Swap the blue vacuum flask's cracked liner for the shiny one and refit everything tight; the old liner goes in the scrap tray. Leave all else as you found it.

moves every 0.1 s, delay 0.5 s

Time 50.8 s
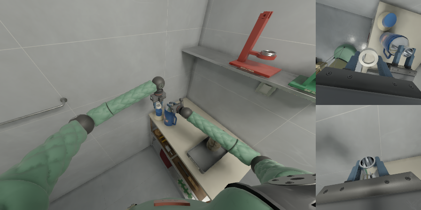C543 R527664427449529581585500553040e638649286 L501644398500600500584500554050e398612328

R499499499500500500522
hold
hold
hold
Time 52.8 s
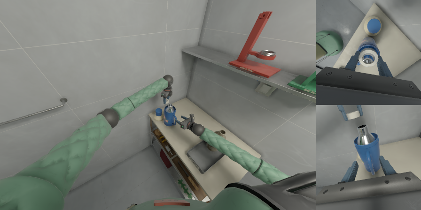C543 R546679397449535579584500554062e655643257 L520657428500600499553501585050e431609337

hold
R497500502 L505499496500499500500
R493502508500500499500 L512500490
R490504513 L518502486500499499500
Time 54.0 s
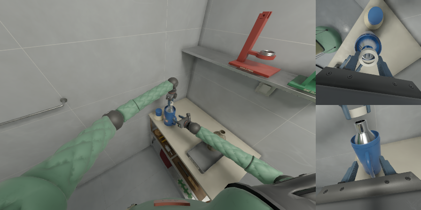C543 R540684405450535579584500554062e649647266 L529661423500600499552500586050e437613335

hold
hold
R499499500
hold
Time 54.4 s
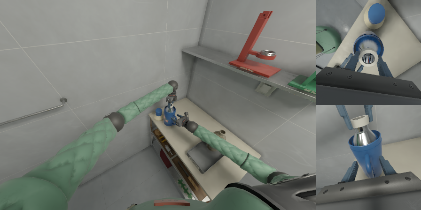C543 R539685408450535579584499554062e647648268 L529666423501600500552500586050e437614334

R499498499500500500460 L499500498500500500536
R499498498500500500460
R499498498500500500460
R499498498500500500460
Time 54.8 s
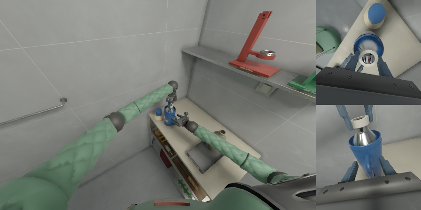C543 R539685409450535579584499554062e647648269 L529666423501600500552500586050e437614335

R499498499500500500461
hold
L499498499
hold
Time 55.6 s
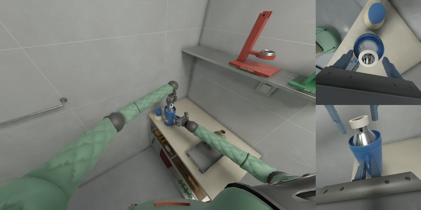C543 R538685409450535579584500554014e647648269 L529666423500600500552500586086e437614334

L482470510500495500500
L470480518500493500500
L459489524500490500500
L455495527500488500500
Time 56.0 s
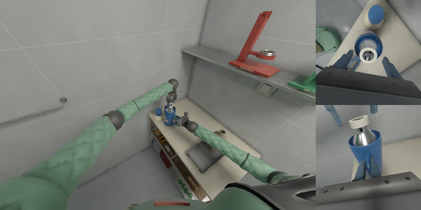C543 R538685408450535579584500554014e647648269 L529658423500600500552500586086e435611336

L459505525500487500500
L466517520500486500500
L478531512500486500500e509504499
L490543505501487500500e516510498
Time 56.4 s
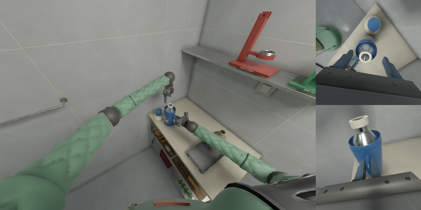C543 R538685409450535579584500554014e646648269 L517649431500600500542500591086e430606338

L496552501501487500500e522515495
L500554498501488500500e526516494
L500551497501489500500e526513496
L500545498500490500500
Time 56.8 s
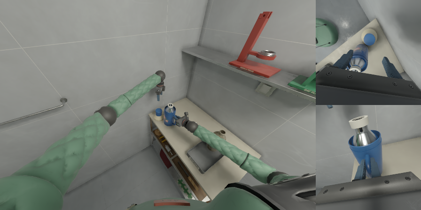C543 R539685408450535579584500554014e647648269 L503657440501600499523501597086e428607337

L500535498500492500500
L500525497501494500500
L499515498501496500500
L500506498
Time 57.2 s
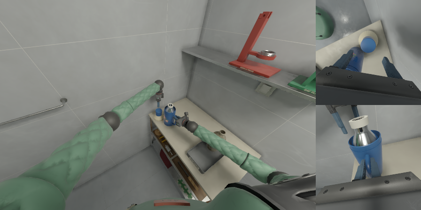C543 R539685408449535579584500554014e647648269 L502681441500600500504500600086e433615334

L500500498
hold
hold
hold
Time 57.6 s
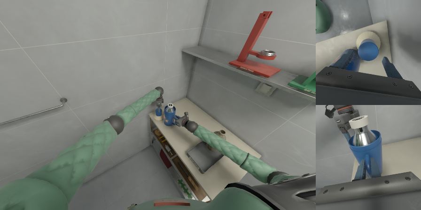C543 R539685408449535579584500554014e647648269 L502693441500600500495500600086e437619332

L499511499
L499524499
L499530497
L498528498
L499524498
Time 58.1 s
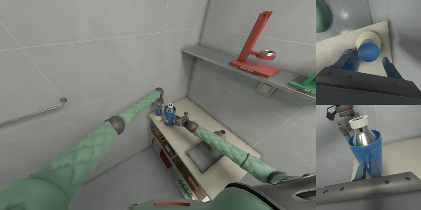C543 R539685408450535579584500554014e647648269 L502694441500600500494500600086e438619332

L498517497
L499508496
L498502497
hold
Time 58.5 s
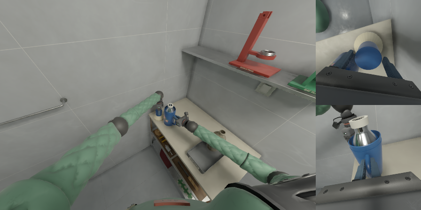C543 R539685408449535579584500554014e647648269 L502706441500600500494500600086e445621331

hold
hold
L499497498500499500460
L499497498500499500460
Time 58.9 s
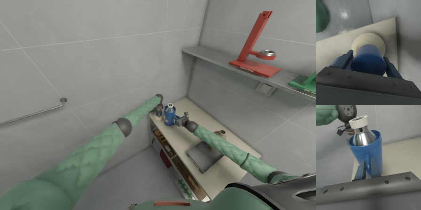C543 R538685408449535579584500554014e647648269 L502712440500600500495500600086e448621330

L499497497500500500460
L499497497500501500460
L499497498500500500490
L499497498500500500490
L499489498501500500490
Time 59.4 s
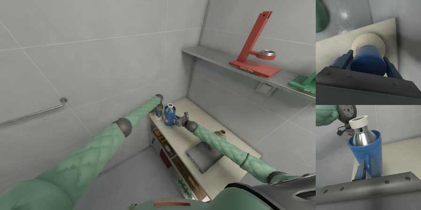C543 R538685408449535579584500554014e647648269 L502712441500600500494500600086e448621330

L499474498501499500500e498491506
L498459499500498500500e492487508
L499448499500496500500e492485509
L499442499500495500500e492484509
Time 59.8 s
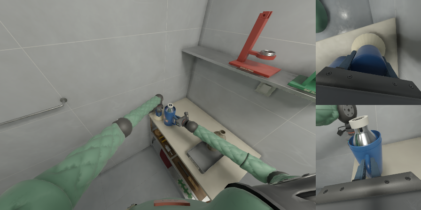C543 R538685408449535579584500554014e647648269 L502712441500600500494500600069e449621330

L499441499500496500500e494482510
L499443499499496500500e497480511
L499443499499495500500
L500442498500495500500
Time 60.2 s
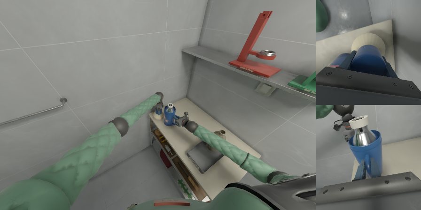C543 R538685408449535579584500554014e647648269 L502700441500600500492500600069e439619331

L502442497500495500500
L508448493500495500500e506480510
L519456486500495500500
L529469479500495500500
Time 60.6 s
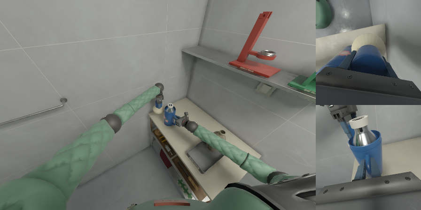C543 R539685408449535579584500554014e647648269 L502675441499600500485500599069e431614334

L539480473500495500500
L542491471500496500500
L541498472500496500500e527505498
L531507477e523505498
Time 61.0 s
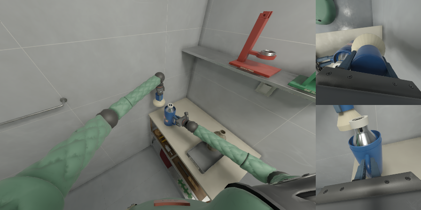C543 R539685408449535579584500554014e647648269 L505652439499600501477499597069e429608337

L518517486500498499500e518507496
L508523492e515508496
L501523497e512506497
L499516498
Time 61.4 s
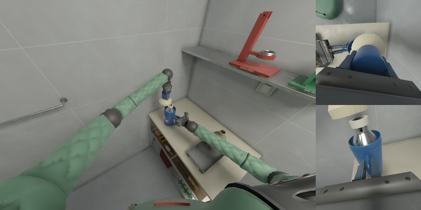C543 R539685408449535579584500554014e647648269 L522646428499600501470499596069e437611336

L499507499
L499501498
hold
hold
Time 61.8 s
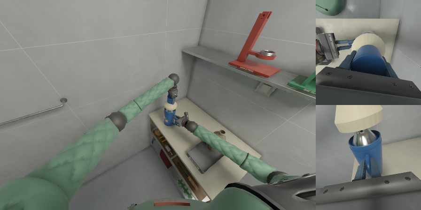C543 R538685409449535579584500554014e646648269 L529654423500600500468500595069e440616333

hold
L499503498499500500500
L498508498499501500500
L499510498
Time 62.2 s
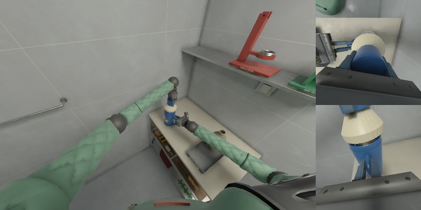C543 R538685408449535579584500554014e647648269 L529658423500600501468499595069e440617333

L499510498500502500500
L499506498500511500500
L499501498500524499500
L499501498500538500500e501486508
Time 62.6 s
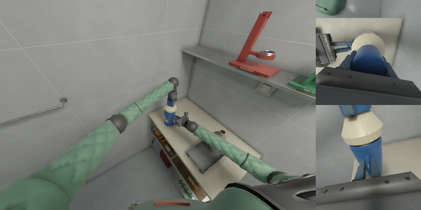C543 R538685408449535579584500554014e647648269 L529660423500600500468500595069e440618332

L500501498500549500500
L499501498500553500500
L500501498500555500500e500483508
L500501498500555500500
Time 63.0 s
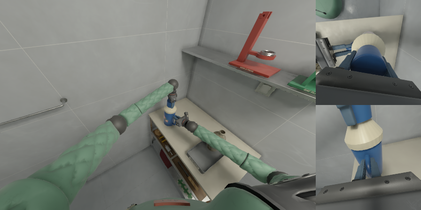C543 R538685409450536579584500554014e647648269 L529663423500600500486500599069e440618333

L500501498500554499500
L500501498500555499500e503485507
L499501498500554500500
L499501498500554499500
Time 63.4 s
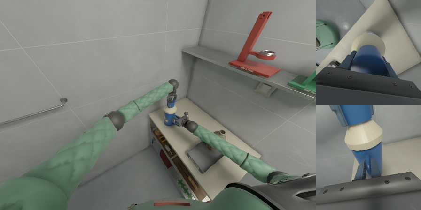C543 R539685409450536579584500554014e647648269 L529663423499600500567501575069e436611336

L500501498499554499500
L500501498499555500500e507486506
L500501497499554500500
L499501497499553500500
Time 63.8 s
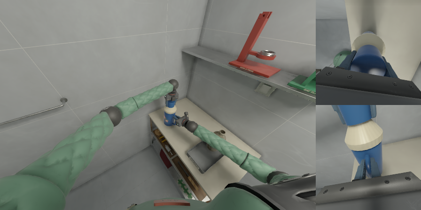C543 R539685409450536579584500554014e647648269 L529663423499600500599501512069e434605339

L499501498499555500500e508490504
L499501498499555500500
L499501497499555500500
L499501498499554500500e511491504
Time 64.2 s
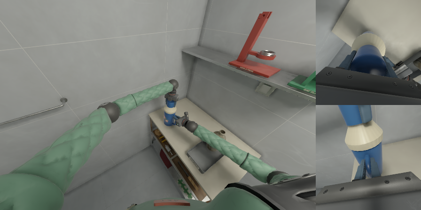C543 R539685409450536579584500554014e647648269 L529663423500600500577500437069e432600341

L499501498499555500500
L499501498499555500500
L499501498500554500500e511492504
L499501498500554501500
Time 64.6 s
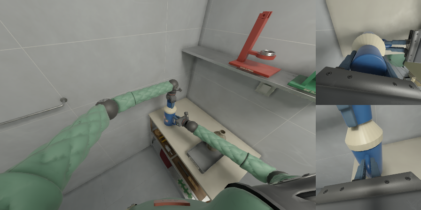C543 R539685409450536579584500554014e647648269 L529663423500600500506500400069e431596343

L499501498500553501500
L499501498500543500500
L499501498500533501500
L499501498500517501500
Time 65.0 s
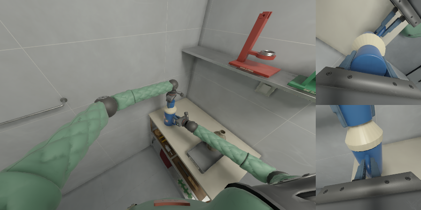C543 R539685409450536579584500554014e647648269 L529664423501600500432500427069e430591344

L499501498500506500500
hold
hold
L499501498500500501515
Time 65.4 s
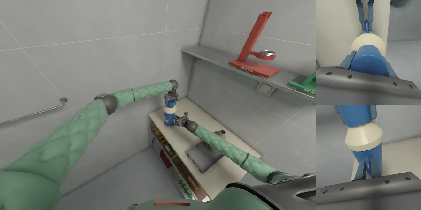C543 R539685409450536579584500554014e647648269 L529664423500600500401500484069e430589345

hold
hold
L499499498500500500500
L499497498500498500500e510498501
L499497498500488500500
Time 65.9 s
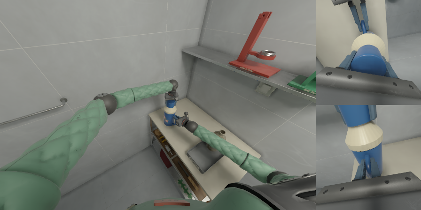C543 R539685409450536579584500554014e647648269 L529664423500600500401500489069e431589345

L499497499500476500500
L499499498500463500500
L499498499500452500500e511508498
L499498498500447500500
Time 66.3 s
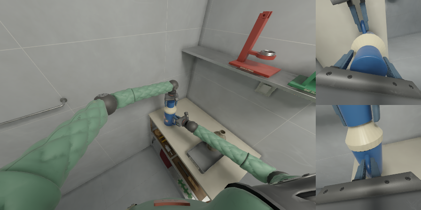C543 R538685408449536579584500554014e647648269 L529665423500600500401500487084e430589344

L499498498500447500500
L499499498500446501500e513510497
L499498499500447501500
L500498499501447500500
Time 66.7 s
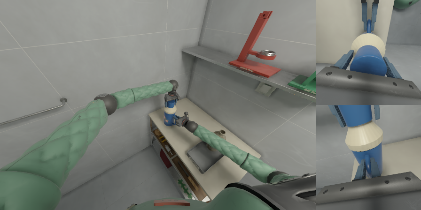C543 R538685408450536579584500554014e647648269 L529664423500600499415500447084e430591344

L500499498500446500500e512510497
L499498498500447500500
L499497499500446500500
L499498498500446500500e513510497
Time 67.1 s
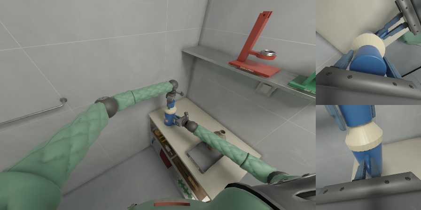C543 R539685408450536579584500554014e647648269 L529664423500600499480499402084e431594343

L499498498500447500500
L499498499501447501500
L500499498500447500500e515510496
L500498498500447500500
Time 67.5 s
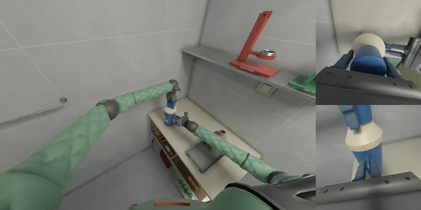C543 R538685408450535579584500554014e647648269 L529664423500600500559500419084e432599341

L499498499500447500500
L499499498500446500500e514512495
L498498498501447500500
L499498498500447501500
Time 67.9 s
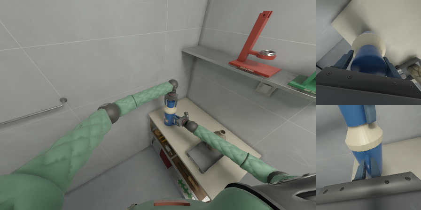C543 R538685408450535579584500554014e647648269 L529664423500600500599500488084e433604339

L499498499500447500500e517509496
L500498498501447500500
L499498498501448500500
L500499498500458500500e517507496
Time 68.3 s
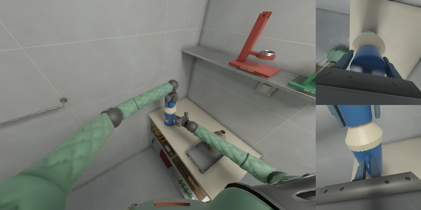C543 R538685408450535579584500554014e647648269 L529664423500600500577500564084e435610336

L499498499500469500500
L499498499500484500500
hold
hold
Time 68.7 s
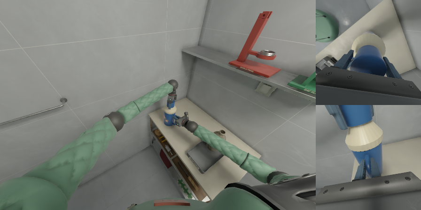C543 R538685408450535579584500554014e647648269 L529664423500600500506500600084e439617333

L499498499500500500460
L499498499500500500460
L499498498501500500460
L499498498501500500460
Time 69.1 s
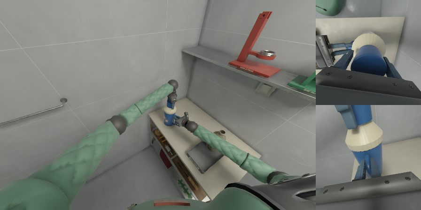C543 R538685409450535579584500554014e647648269 L529664423500600499468501595084e440619332

L499498498500500500490
L499498498500500500490
L499498498500502500490
L499498498500512500500
L499498498500524500500
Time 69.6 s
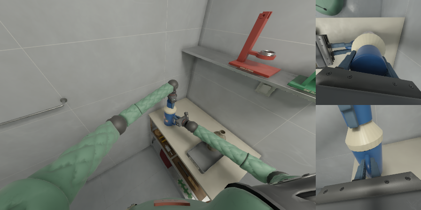C543 R538685408449535579584500554014e647648269 L529664423500600500468500595069e440619332

L499498498500538500500e502485509
L499498498500548500500
L499498498500553500500
L499498498500553500500e502482509
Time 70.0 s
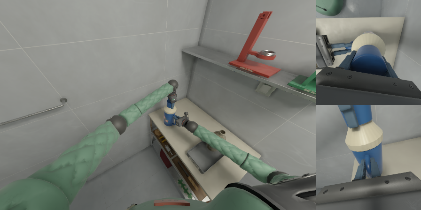C543 R538685408449535579584500554014e647648269 L529664423500600500475500597069e440618332

L499498498500554500500
L499498498500553500500
L499498499500554500500e505484507
L499498498500555499500
